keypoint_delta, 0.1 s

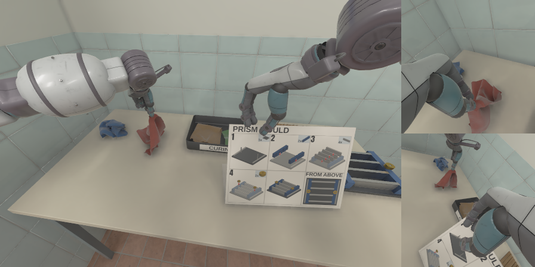R 147 246 331, 0 100 0, -55 0 84, 25, tips 21 35 153, 29 81 155, 6 81 155. L -225 368 584, 11 99 13, 75 0 -66, 0, tips 23 -45 154, 26 -64 155, 9 -56 78. Base. Head 6 40. Camera 588, 0 64 77, 100 0 0

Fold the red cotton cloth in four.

R500500500502500496498500504t500500500i500500500m500500501 L498489497501500499502500500t502471489i504528487m500500500 B500500500
